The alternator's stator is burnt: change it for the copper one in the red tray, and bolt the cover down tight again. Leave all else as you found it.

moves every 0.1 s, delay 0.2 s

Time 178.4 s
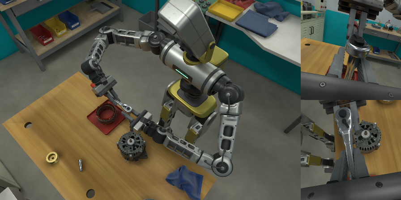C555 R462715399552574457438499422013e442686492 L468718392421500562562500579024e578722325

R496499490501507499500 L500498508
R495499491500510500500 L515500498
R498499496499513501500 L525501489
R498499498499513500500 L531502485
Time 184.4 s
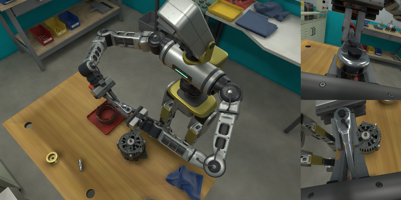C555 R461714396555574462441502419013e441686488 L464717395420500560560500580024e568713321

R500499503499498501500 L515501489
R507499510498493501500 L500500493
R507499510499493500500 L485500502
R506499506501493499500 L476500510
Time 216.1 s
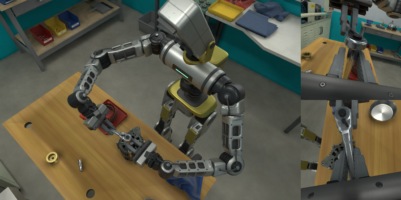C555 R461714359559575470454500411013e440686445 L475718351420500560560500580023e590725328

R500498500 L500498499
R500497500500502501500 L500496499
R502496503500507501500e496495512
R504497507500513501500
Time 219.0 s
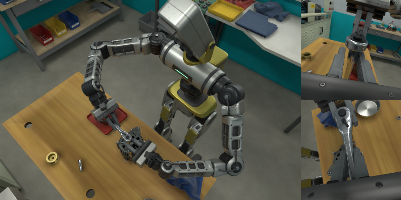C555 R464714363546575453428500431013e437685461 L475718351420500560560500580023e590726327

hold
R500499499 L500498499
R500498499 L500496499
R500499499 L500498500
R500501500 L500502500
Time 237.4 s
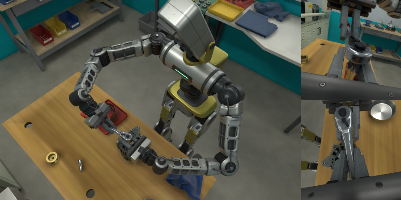C555 R461714360557576469454499411013e439684447 L468717357421499562562500579024e582726327

R499499496501498500500 L501500501
hold
L500500501
hold
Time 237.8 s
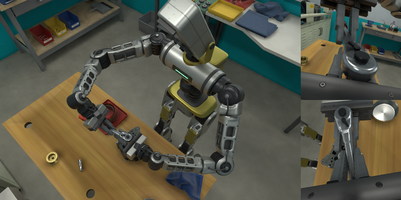C555 R461714358559576473458500409013e440684443 L464717360420500560560500580023e580726328

hold
L507500495500500500533
L515500489
L525500481
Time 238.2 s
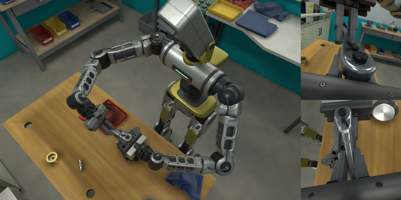C555 R461714358559576473458501409013e440684443 L464717360420500560560500580023e579726328

R500498500 L533500476499500500500
R500491500 L535501475497499497500
R499483501 L533503479496498494500
R494476507 L524505489493497490500
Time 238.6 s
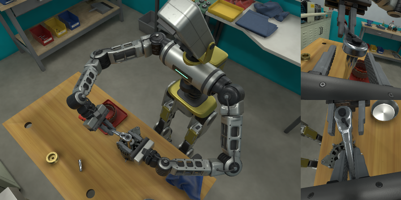C555 R461714358559576473458501409013e440684443 L474717352420500560560500580056e589725327

R488473514 L513507498491497488500
R482475527500503499500 L506506502491497488500
R480480539500506499500 L504506503492496488500
R480489547499509500500 L503505504493496490500
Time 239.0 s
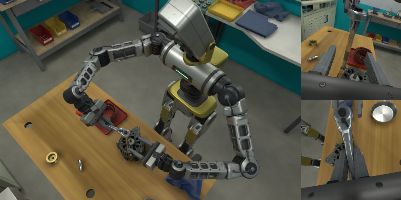C555 R458705361559576473458501409013e439680445 L485719347419517556557500582056e601716321

R481496550500510500500 L502504505493497491500
R481499550500510499500 L501505506492497489500
R481499550500510500500 L500506507491497487500
R481499550500510500500e510496554 L499507509491496487500
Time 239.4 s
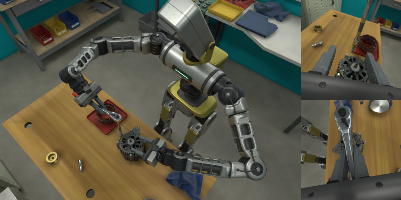C555 R449700380555576466446500416013e437679466 L486722349420536549553501585056e602707317

R481499550500510500500 L498507511491496486500
R480499550500510499500 L496507512490496486500
R480499551501510499500 L494507513490495486500
R481499551500510500500 L493506513490495486500e462492497
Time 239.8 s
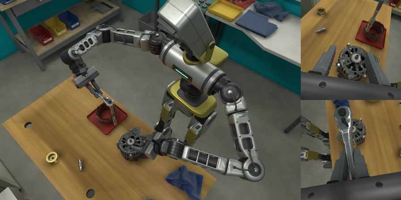C555 R442700399550576458435500424013e441678489 L486724352426554540549502587056e595700313

R481499550500511500500 L492505514490496486500
R482499548500510500500 L490505516490496486500
R483499544500509500500 L488505518490495486500
R487499534500507500500 L488505518490495486500
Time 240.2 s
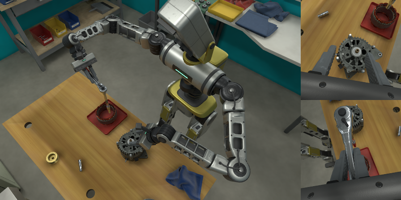C555 R432700424542576450423501436013e450677508 L482727358439576524544507590056e579697312

R491499522500505500500 L488505518490496486500
R495499511 L489505517491496487500
L490504516491496488500
L493502512493497491500
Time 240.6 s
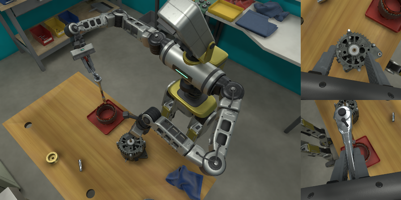C555 R426700439536576446416500445013e458675517 L477730366456589508539512591056e557693317

L496501508496498494500
L498500504
L500500501499500500500
hold
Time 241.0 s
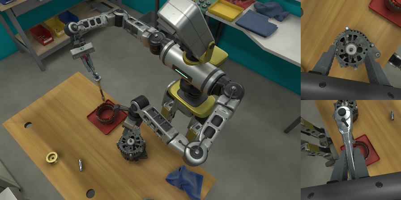C555 R426701440536576446416501446013e458675517 L474731371468595497537515592056e543689324

hold
L500507499501500497500
L501516498501500493500
L503526496502500490500
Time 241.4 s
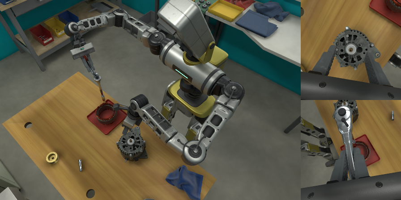C555 R426700439536576446416501446013e458675517 L473731372469595495537516592056e542689325

L504534495502500487500
L504540494502499485500
L503542494502499485500
L503539496502499489500
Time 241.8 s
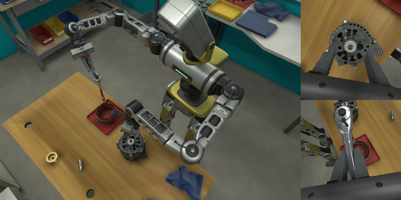C555 R426700439536576446416501446013e458675517 L474741370483599498538508592056e540693327

L502534498501500495500
L501526499
L500517500500500500500
L500508500
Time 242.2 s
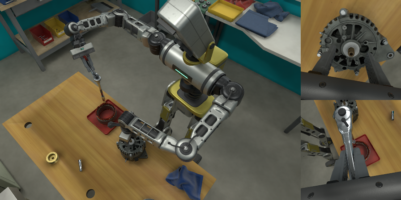C555 R426701439536576446416501446013e458675517 L475757368499600500538500593056e538699332

hold
hold
L500500500500500500460
L500500500500500500460
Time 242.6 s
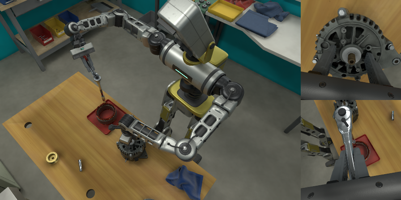C555 R426700439536576446416501446013e458675517 L475763368500600500538500593056e538701332

L500500499499500500460
L500500499500499500490
L500500499500499500490
L500500499500499500490
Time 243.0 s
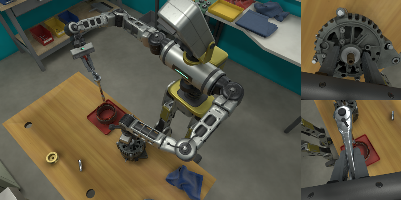C555 R426700439536576446416501446013e458675517 L476763368500600500539500592043e538701333

hold
hold
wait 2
L500496499
L500492499
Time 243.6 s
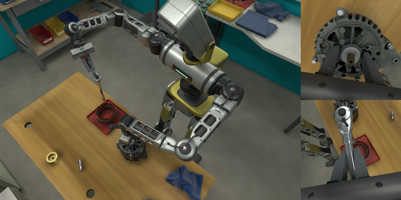C555 R426700439536576446416501446013e458675517 L476763368500600500539500592043e538701333

L499489499
L499489499
L500493500
L501499501500500500467
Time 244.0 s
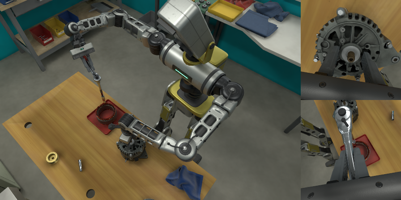C555 R426701439536576446416501446013e458675517 L476761368500600501539499592044e538701332

hold
hold
L500500499
L500500500500500500540
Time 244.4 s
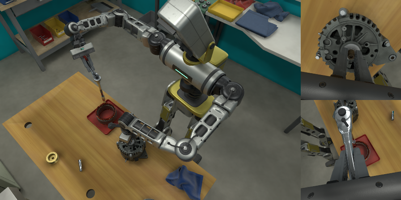C555 R426700439536576446416501446013e458675517 L475759368500600500538500592014e538700332

L500500500500500500540
L500500500500500500538
hold
hold
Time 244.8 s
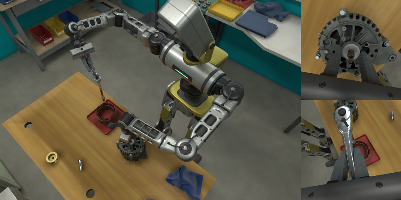C555 R426700439536576446416501446013e458675517 L475759368500600500538500592048e538700332

hold
hold
L501504500
L502508500
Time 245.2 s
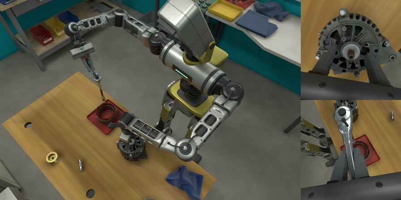C555 R426700439536576446416501446013e458675517 L475759368500600500538500592056e538700332

L502510500
L501509500
L501505500
hold
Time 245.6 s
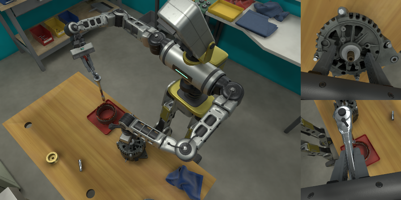C555 R426700439536576446416501446013e458675517 L476762368500600500538500592056e538701332

hold
L501501500500500500460
L501501500500500500460
L500501500500500500460
L500501500500500500490
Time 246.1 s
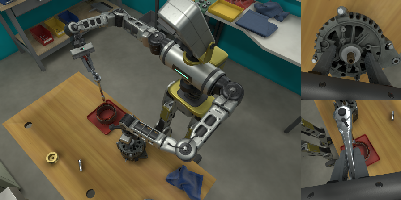C555 R426700439536576446416501446013e458675517 L476763368500600500538500592054e538701332

L500501500500499500490
L500501500500499500490
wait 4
L500499500
L500498500
L500496500
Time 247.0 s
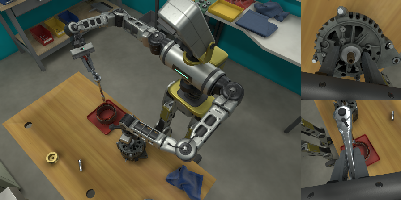C555 R426700439536576446416501446013e458675517 L476763368500600500539500592043e538701332

L500495500
hold
hold
hold
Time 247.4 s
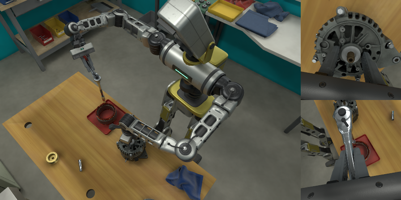C555 R426700439536576446416501446013e458675517 L476763368500600500539500592043e538701332

L500497500
L500495500
L500495500
L500495500
L501495500
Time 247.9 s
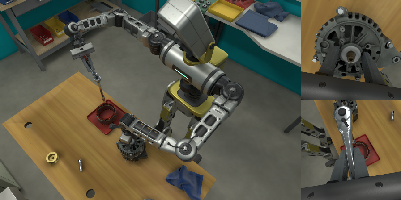C555 R426700439536576446416501446013e458675517 L476762368500600500539500592043e538701332

L501495500
L500497500
hold
hold
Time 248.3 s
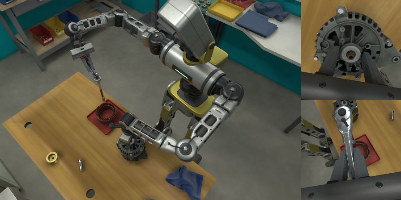C555 R426700439536576446416501446013e458675517 L476760368500600500538500592043e538700332

hold
hold
L501499500500499500460
hold
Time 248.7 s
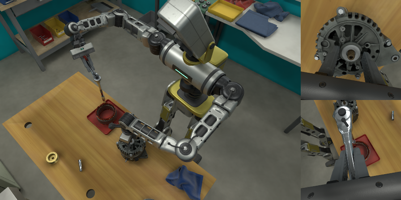C555 R426700439536576446416501446013e458675517 L476760368500600500539500592040e538700332

hold
L500500500500500500540
hold
hold
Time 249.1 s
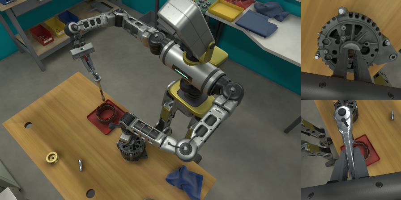C555 R426700439536576446416501446013e458675517 L476760368500600500538500593012e538700332

hold
L501500500
hold
hold
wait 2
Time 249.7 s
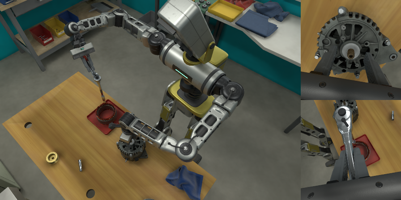C555 R426700439536576446416501446013e458675517 L476760368500600500538500593052e538700332

L500499500
L500491500
L497483500500498500500
L489484499500493500500
L481490499500487500500
L476496499500483500500
